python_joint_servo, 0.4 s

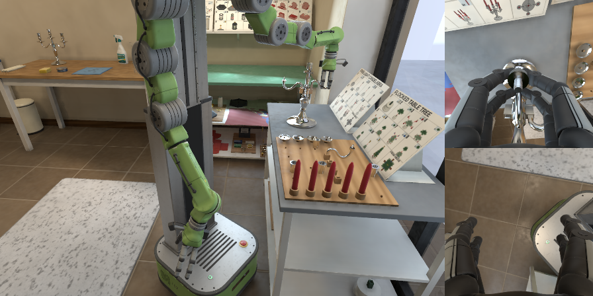R joints 3 -19 16 42 137 63 40, 171 -288 571, -20 -34 -92, -75 66 -8, 126, tips 18 -74 147, 18 74 147, -18 74 147, -18 -74 147. L joints 80 42 29 18 35 -107 68, 184 784 952, 1 2 -100, 41 -91 -1, 5, tips 19 10 146, 18 -11 146, -18 -10 146, -18 11 146. Torso joints 801. Base. Camera 701 -674 1379, -57 66 -49, 76 65 -1
right.servo_j([0.045, -0.330, 0.288, 0.734, 2.396, 1.103, 0.702])
right.gripper.move(0.126)
right.move_thumb(0.018, -0.074, 0.147)
right.move_index(0.018, 0.074, 0.147)
right.move_middle(-0.018, 0.074, 0.147)
right.move_ring(-0.018, -0.074, 0.147)
left.servo_j([1.399, 0.740, 0.502, 0.321, 0.603, -1.871, 1.192])
left.gripper.move(0.005)
left.move_thumb(0.019, 0.010, 0.146)
left.move_index(0.018, -0.011, 0.146)
left.move_middle(-0.018, -0.010, 0.146)
left.move_ring(-0.018, 0.011, 0.146)
torso.move(0.801)
base.move(0.000, 0.000, 0.000)

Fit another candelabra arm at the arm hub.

right.servo_j([0.046, -0.330, 0.287, 0.733, 2.396, 1.102, 0.701])
left.servo_j([1.398, 0.758, 0.448, 0.320, 0.578, -1.819, 1.167])
left.gripper.move(0.000)
left.move_thumb(0.018, -0.013, 0.132)
left.move_index(0.018, 0.024, 0.124)
left.move_middle(-0.018, 0.023, 0.123)
left.move_ring(-0.018, -0.025, 0.124)
